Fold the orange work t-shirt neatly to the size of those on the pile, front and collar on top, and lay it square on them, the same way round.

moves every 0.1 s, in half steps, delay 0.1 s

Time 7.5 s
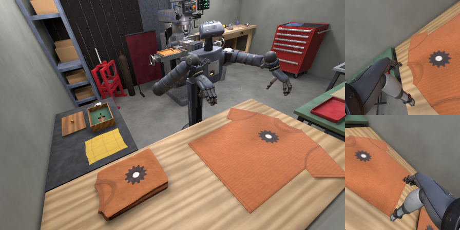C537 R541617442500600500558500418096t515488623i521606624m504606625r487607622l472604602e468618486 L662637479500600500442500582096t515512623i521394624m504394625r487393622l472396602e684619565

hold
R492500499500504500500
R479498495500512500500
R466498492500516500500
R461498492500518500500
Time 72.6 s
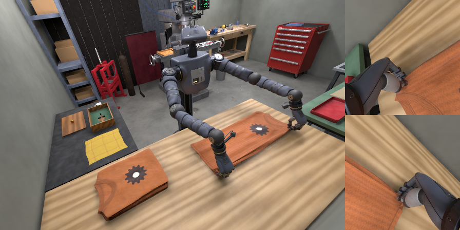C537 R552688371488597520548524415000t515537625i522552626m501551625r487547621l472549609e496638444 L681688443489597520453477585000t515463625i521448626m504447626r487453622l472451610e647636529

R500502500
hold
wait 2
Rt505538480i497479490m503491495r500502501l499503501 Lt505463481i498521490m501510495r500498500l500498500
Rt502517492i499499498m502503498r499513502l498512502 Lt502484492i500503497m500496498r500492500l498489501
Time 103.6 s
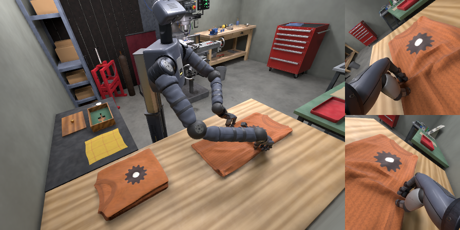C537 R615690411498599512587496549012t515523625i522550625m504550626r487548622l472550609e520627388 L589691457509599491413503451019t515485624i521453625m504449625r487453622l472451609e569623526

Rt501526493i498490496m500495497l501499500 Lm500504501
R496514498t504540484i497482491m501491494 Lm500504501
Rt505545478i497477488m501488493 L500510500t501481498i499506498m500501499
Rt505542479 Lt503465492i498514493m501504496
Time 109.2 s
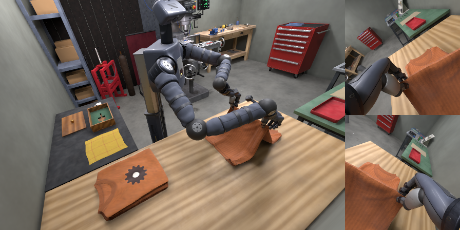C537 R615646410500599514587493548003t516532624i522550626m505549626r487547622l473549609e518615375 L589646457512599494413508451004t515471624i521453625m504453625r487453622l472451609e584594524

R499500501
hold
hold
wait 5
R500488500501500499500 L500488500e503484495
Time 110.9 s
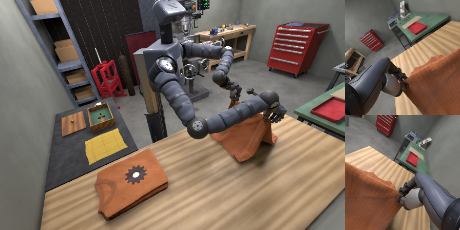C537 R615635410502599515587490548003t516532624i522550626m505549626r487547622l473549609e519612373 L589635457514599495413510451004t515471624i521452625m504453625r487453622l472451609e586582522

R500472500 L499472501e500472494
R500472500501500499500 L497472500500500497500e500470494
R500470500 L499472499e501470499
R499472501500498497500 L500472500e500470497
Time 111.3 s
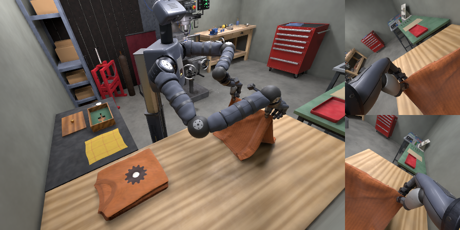C537 R615629410504599516587489548003t516532624i522551626m505549626r487547622l473549609e520610373 L589629457516599496414512451004t515471624i521452625m504453625r487453622l472451609e587575521

R499470501e500492497 L500470500e499470499
R499472501501500499500e503488495 L499472501501500499500e499472499
R500472500 L499472501e499474499
R500472500501500499500 L500472500500500497500e497470497
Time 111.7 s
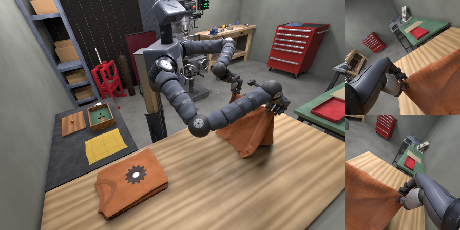C537 R615623410505598517587487548003t516532624i522551626m505549626r487547622l473549609e520607372 L589623457517598496414513451004t515471624i521452625m504453625r487453622l472451609e587569520

R500472500 L500472500e496470496
R500470500500500497500 L497472500501500499500e497470500
R499470501 L499472501e496472498
R499472501501500499500 L500472500501500499500e496474498
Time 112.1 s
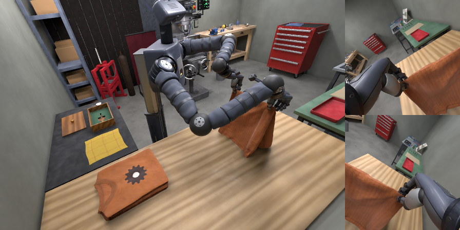C537 R615617410507598517586486548003t516532624i522551626m505549626r487547622l473549609e521605371 L589617457518598497414514451004t515471624i521452625m504453625r487453622l472451609e586562520

R500472500 L500472500e496476498
R500472500501500499500 L500472500e496474501
R500470500 L500472500500500497500e496474501
R499470501500500497500 L499470501e493470498
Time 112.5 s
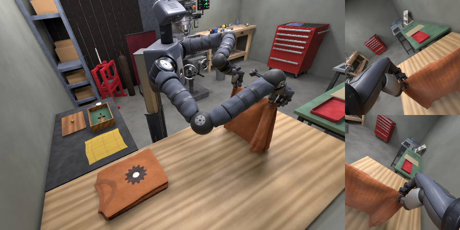C537 R615610410507598518586484548003t516532624i522551626m505549626r487547622l473549609e523602371 L589610457520598497414516451004t515471624i521452625m504453625r487453622l472451609e585555520

R499470501 L497472500e493468501
R500472500 L497472500501500499500e492468499
R500472500501500499500 L500472500e490466501
R500472500 L500472500e490466501
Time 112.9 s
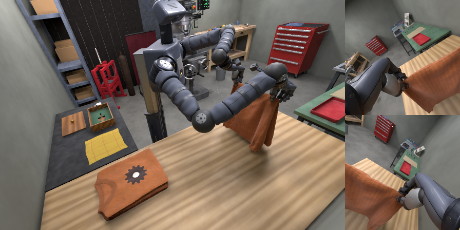C537 R615604410509598519586483548003t516532624i522551626m505549626r487547622l473549609e524600370 L589604457521598498414517452004t515471624i521452625m504453625r487453622l472451609e583548520

R499472501501500499500 L499472501500500497500e490468501
R499472501 L499472501e489468502
R499472501501500499500 L499472501e487468501
R500470500500500497500 L500470500501500499500e487468501
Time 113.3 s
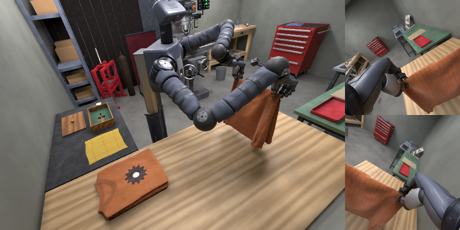C537 R615599410510598520586482548003t516532624i522551626m505549626r487547622l473549609e525598370 L589599457522598498414518452004t515471624i521452625m504453625r487453622l472451609e581542520

R500470500500500497500 L500472500e486468502
R500472500 L499472499e486470502
R499474501501500499500 L497474500501500499500e486472502
R500482503 L499484501e490480501
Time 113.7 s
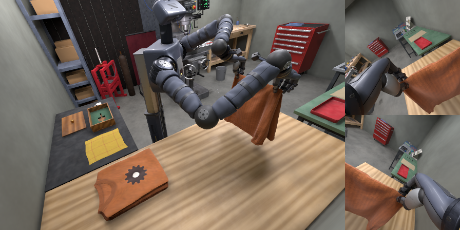C537 R615592410511597520586480548003t516532624i522551626m505550627r487547622l473549609e527595370 L589592457523597499415519452004t515471624i521452625m504453625r487453622l472451609e578536520

Le499494501
R500500500 L500498500
hold
hold
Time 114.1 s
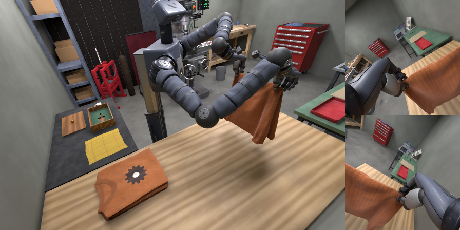C537 R615591410512597520585480548003t516532624i522551626m505550627r487547622l473549609e527594370 L589591457523597500415520452004t515471624i521452625m504453625r487453622l472451609e577533520

hold
hold
hold
hold
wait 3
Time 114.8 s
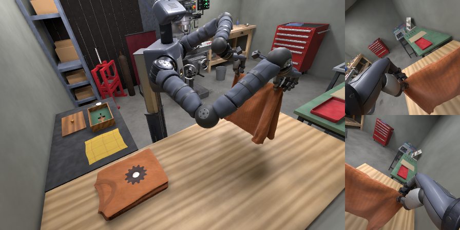C537 R615591410512597520585480548003t516532624i522551626m505550627r487547622l473549609e527594370 L589591457523597500415520452004t515471624i521452625m504453625r487453622l472451609e577533520

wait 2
B500500499
B500500495
B500500488
B500500480
B500500473
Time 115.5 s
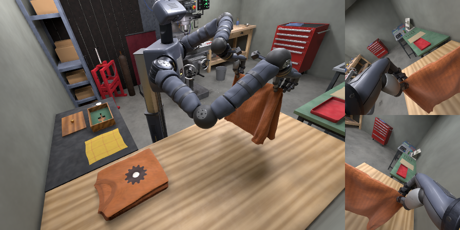C537 R613591407512597520587480546003t516532624i522551626m505550627r487547622l473549609e525594370 L588591455523597499414520454004t515471624i521452625m504453625r487453622l472451609e577533519

R497500497 B500500468
B500500462
B500500456
R497498500 L499500499 B500500451
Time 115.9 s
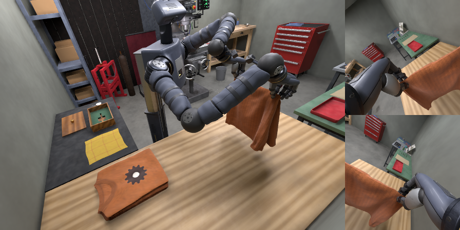C537 R603591393514597519591480536003t516532624i522551626m505550627r487547622l473549609e513595366 L583591443523597497409520463004t516471624i521452625m504453625r487453622l472451609e579533509

B500500446
B500500441
L497498500 B500500437
B500500433
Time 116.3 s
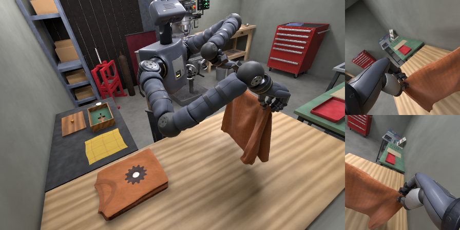C537 R581591371517597516596480518003t515533624i522551626m505550627r487547622l473549609e485595361 L571591423522597492404520482003t516471624i521452625m504453625r487453622l472451609e580533487

B500500429
R497498500 B500500425
L499498501497502500500 B500500422
B500500420
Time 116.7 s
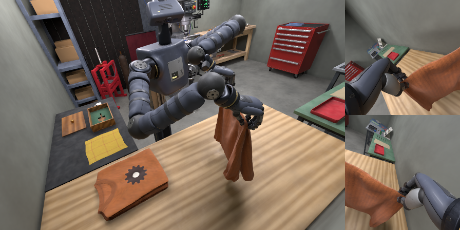C537 R554591353520597512598480499003t514533624i522551626m505550627r487548622l473549609e462595362 L555591406520597488402520501003t517471624i521451625m504453625r487453622l472451609e577533470

L499498501500500500500 B500500419
B500500417
L499500501t503459480 B500500416
B500500416
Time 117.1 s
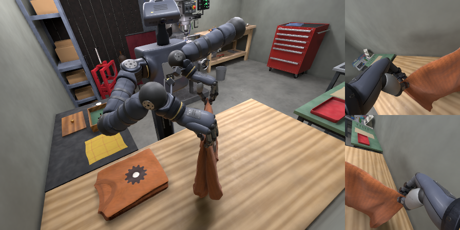C537 R517591338523597507595480474003t513533624i522551626m505550627r487548622l473549609e430595369 L531591390516597483405520526003t518470624i521451625m504454625r487453622l472451609e569533446

B500500416
B500500417
B500500418
Rt508542478 B500500420
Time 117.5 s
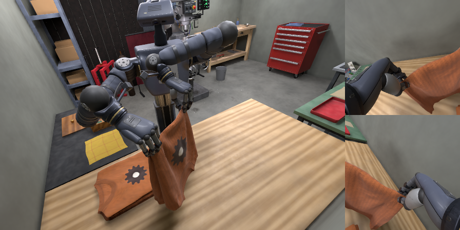C537 R471591333524597500583480449003t513533624i522551626m505550627r487548623l473549609e393595391 L499591379510597479417520552003t519470624i521451625m504454625r487453622l472451609e549533420

B500500422
B500500425
B500500428
B500500432
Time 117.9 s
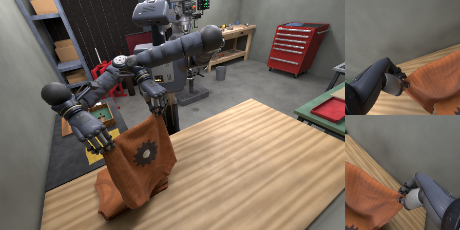C537 R438591338523597495571480433003t512533624i522550626m504551627r487549623l473549609e376595407 L475591377506597477429520567002t519470624i521451625m504454625r487453622l472451609e534533408

B500500436
Rm501484491 B500500440
R503498500 L503498500 B500500445
B500500450
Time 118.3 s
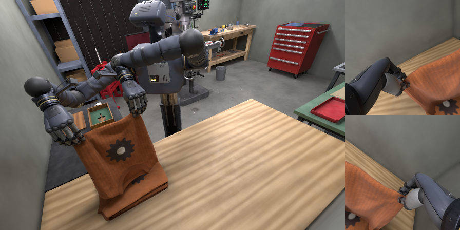C537 R406591350522597490555480419002t511533624i522550626m504551627r487549623l473549609e359595434 L450591380501597477445520581002t520470624i521451625m504455625r487453622l472451609e512533397

R503500500 B500500456
R503500500 L503500500 B500500462
B500500468
B500500473
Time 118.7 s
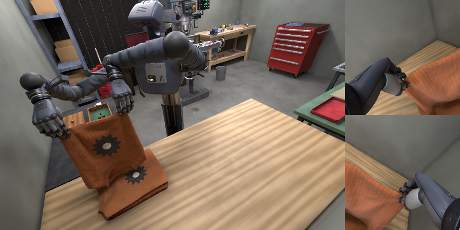C537 R389591360520597488545480413002t511533624i522550626m503551627r487549623l473549609e352595449 L437591384498597477455520587002t520470624i521451625m504455625r487453622l472451609e501533394

B500500480
R503498497 L503498500 B500500487
B500500493
R504500499 L504500499
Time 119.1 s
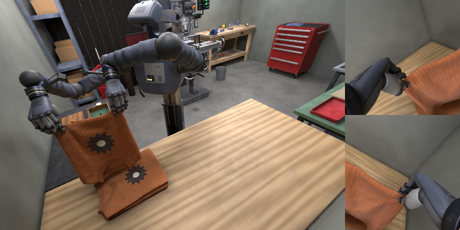C537 R383591364520597487541480411002t510533624i522550626m503551627r487549623l473549609e351594454 L432591386497597477459520589002t521469624i521451625m504455625r487453622l472451609e496533393

R503500500
hold
hold
hold
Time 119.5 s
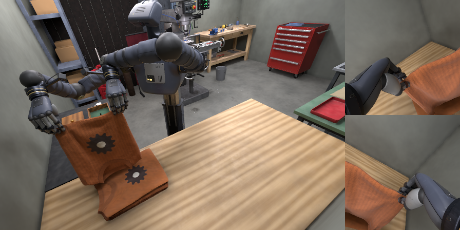C537 R383591364519597487541480411002t510533624i522550626m503551627r487549623l473549609e350595454 L432591386497597477459520589002t521469624i521451625m504455625r487453622l472451609e496533393

hold
hold
hold
hold
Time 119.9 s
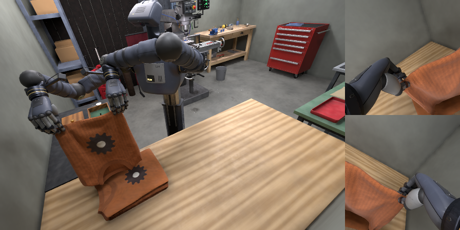C537 R383591364519597487541480411002t510533624i522550626m503551627r487549623l473549609e350595454 L432591386497597477459520589002t521469624i521451625m504455625r487453622l472451609e496533393

hold
hold
hold
hold
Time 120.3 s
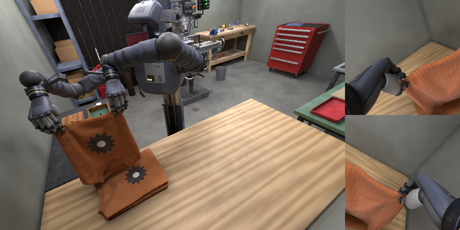C537 R383591364519597487541480411002t510533624i522550626m503551627r487549623l473549609e351595454 L432591386497597477459520589002t521470624i521451625m504455625r487453622l472451609e496533393

hold
hold
hold
hold
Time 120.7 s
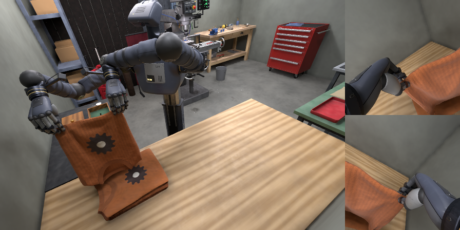C537 R383591364519597487541480411002t510533624i522550626m503551627r487549623l473549609e351595454 L432591386497597477459520589002t521469624i521451625m504455625r487453622l472451609e496533393

hold
hold
hold
hold
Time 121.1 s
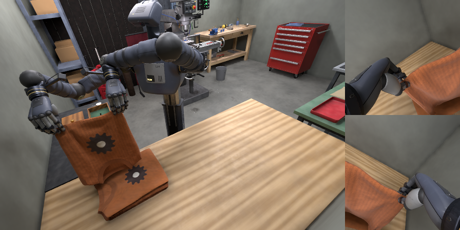C537 R383591364519597487541480411002t510533624i522550626m503551627r487549623l473549609e350595454 L432591386497597477459520589002t521469624i521451625m504455625r487453622l472451609e496533393

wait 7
R499500501500502500500 L499500496500502500500e503492503
R496500501497506500500 L499500490499506499500e504486507
R491498502497508500500 L498498489496508498500e505482509
R490498501497508500500 L498498489496508498500t500460480e507484507
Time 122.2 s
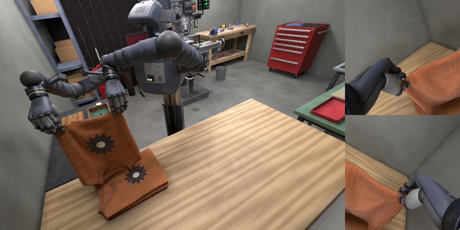C537 R383591364519597485539479410002t510533624i522550626m503551627r487549623l473549609e350595456 L432591385497597476462521590002t521469624i521451625m504455625r487453622l472451609e497531394

R490498501496510498500 L498498486497508500500e507490502
R489500502496510498500 L498498483497510500500
R489500502496510498500 L498500483496512498500
R489500502496512498500 L497502481496512498500
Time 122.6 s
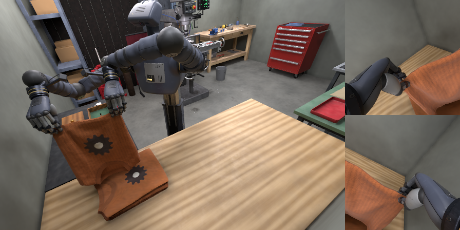C537 R380591364519596482533476409002t510533624i522550626m503551627r487550623l473549609e349596458 L431591382496596474467523592002t521469624i521451625m504455625r487453622l472451609e498530394

R489498502496514498500 L497500481496512498500
R489500502494514500500 L496498480494512500500
R487500503494514500500 L496498477494514500500
R487498503494514500500 L494500476494514500500
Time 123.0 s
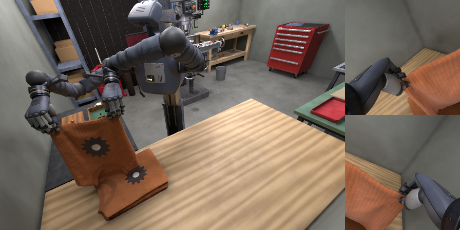C537 R378591364518596477524473407002t510533624i522550626m503551627r487550623l473549609e348597461 L430591377495596471476527593001t521469624i521451625m504455625r487453622l472451609e500530393

R487500503493516498500 L493500474494516500500
R487500503493516498500 L493500474493516498500
R487500503494516500500 L493500474493516498500e516512488
R487498503494516500500 L492500473493516501500e519512488
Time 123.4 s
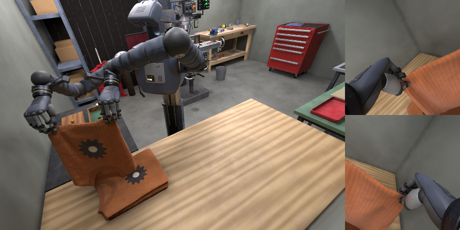C537 R375591364516594470512468406002t510533624i522550626m503551628r487550623l473549609e346598465 L428591371493594467488532594001t522469624i521450625m504455624r487453622l472451609e504530392

R487500503494518500500t511542479 L492498470493518501500
R487500503492518499500 L491498468493518501500
R488500505492518499500 L489500470493518501500
R488500505493520501500 L488500468493518501500
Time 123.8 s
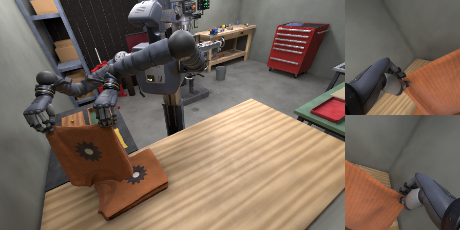C537 R372591365512592463500463407002t509533624i522550626m503551628r487550623l473549609e346600469 L426591365488592464500537593001t522469624i522450625m504455624r487453622l472451609e508532389

R489498502493520501500 L486500467493520501500
R491500502493518501500 L486500467491520502500
R491500502491520502500 L488500465491520502500e516504494
R490500504491520502500 L486500467491520502500
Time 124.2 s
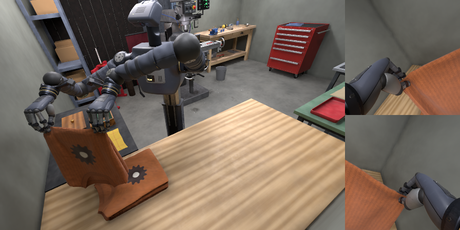C537 R369591365506590457487458410002t509534624i522550626m503551628r487550623l473549609e345601472 L423591357482590461513542590001t522468624i522450626m504455624r487453622l472451609e512535387

R491500505493520501500 L485498468491520502500
R493500504493520501500 L484500466491520502500
R494500502493520504500 L482498465493520504500
R496500501493520504500 L482500465493520504500
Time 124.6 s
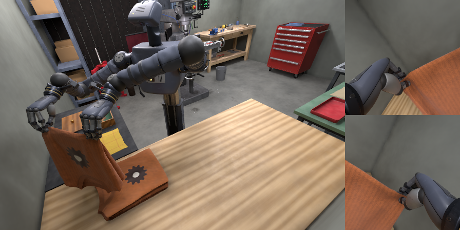C537 R366591366497587451473452417002t508534624i522550626m503551628r487550623l473549609e346604473 L418591349474587458528548583000t523468624i522450626m504455624r487453622l472451609e516538385

R496500501493520504500 L481500466493520504500
R497500503493520504500 L481500469493520504500e507514493
R497500503493520504500 L481500469493520504500e506514495
R499500501493520504500 L481498469494518505500e507518493
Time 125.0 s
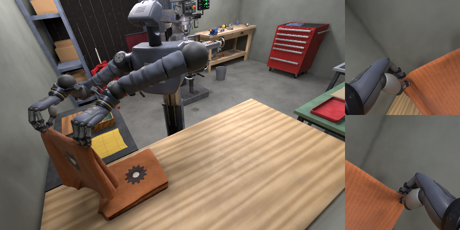C537 R365591366487584447462446425002t508534623i522550626m503551628r487550623l473549609e348607471 L413591341466584458539553575000t523468624i521450626m504455624r487453622l472451609e518542383

R497500500494520505500 L479498468494518505500e506522492
R499500499494520505500 L479500468494520505500e503522492
R500500500494518502500 L481500469494520505500
R500500500496518504500 L480500472494518505500
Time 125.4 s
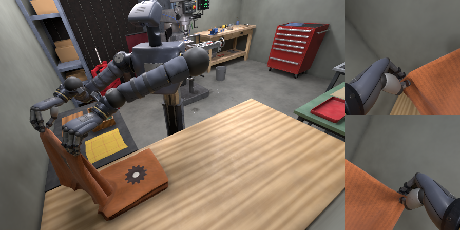C537 R364591366477581446454442433002t508534623i522550626m503552628r487550623l473549609e351609468 L409591335458581460546557568000t523468624i521450626m504456624r487453622l472451609e518545382

R500500500494518505500r502491496 L479498473494516505500
R500500497494518505500 L479498473494516505500
R500502497496516504500r502492496 L480500475494516505500
R502500496496516504500 L482502476495516507500
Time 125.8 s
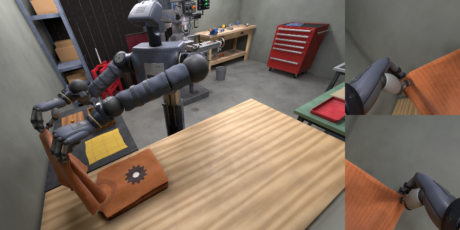C537 R363591365467578446448438442002t508534623i522550626m503551628r487548623l473549609e354612464 L404591329450578462553562558000t524467624i521450626m504456624r487453622l472451609e517551380

R503500497497516505500 L480498478495516507500
R503500497497516505500 L480498478496516504500
R501500499496514504500 L481498479496514504500
R501500499496514504500 L483500481497512505500
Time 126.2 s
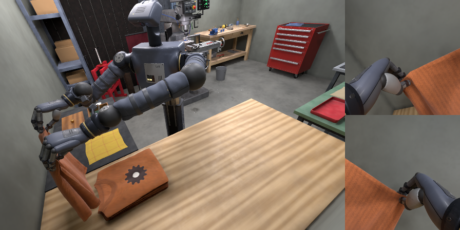C537 R363591365458575448443434450002t508534623i522550626m503551628r487548623l473549609e357613459 L399591323443575466557566549000t524467624i521450626m504456624r487453622l472451609e514557379

R500500497497512505500 L484500482497512505500
R503500495498512504500e507496483 L485500484497512505500
R503498497497512503500 L485498484498512504500
R503498497497510503500 L487498485497510503500
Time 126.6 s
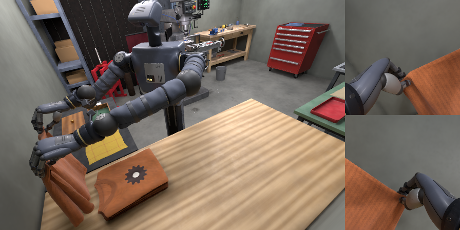C537 R363591364451572451441431458002t508534623i522550626m503551628r487548623l473549609e360614455 L395591320437572470559569542000t524467623i521450626m504456624r487453622l472451609e510563379

R503500497498510504500 L487498488497508503500
R501500499498510504500 L488500489498508504500t497463481
R501500499497508503500 L491498490498508504500
R503500497499506501500 L492502491498506504500
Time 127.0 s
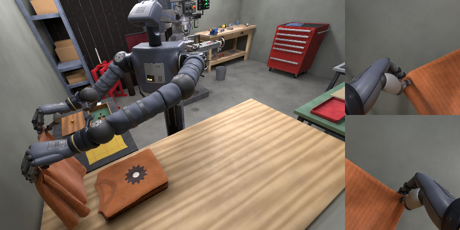C537 R363591363446570453440429463002t508534623i522550626m503551628r487548623l473549609e362614452 L392591317434570474560571537000t524467623i521450626m504456624r487453622l472451609e505567380

hold
L499498499500502500500
hold
L501498501
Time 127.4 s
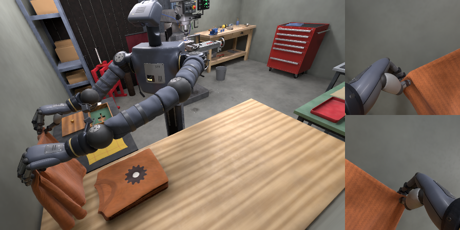C537 R364591363444569454439429465002t508534623i522550626m503552628r487548623l473549609e363614451 L391591315432569475560572534000t525467623i521450626m504456624r487453622l472451609e502569381

hold
hold
hold
R499500501
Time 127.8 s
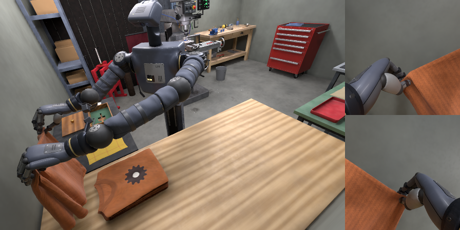C537 R364591363444569454439429465002t508534623i522550626m503551628r487548623l473549609e363614451 L391591315432569475561572534000t525467623i521450626m504456624r487453622l472451609e502569381

hold
hold
hold
hold
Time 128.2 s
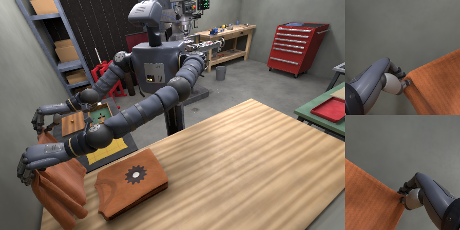C537 R363591363444569454439429465002t508534623i522550626m503551628r487548623l473549609e363614451 L391591315432569475561572534000t525467623i521450626m504456624r487453622l472451609e502569381

hold
hold
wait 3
R503512503 L501512501
R504524504 L503524503501500499500
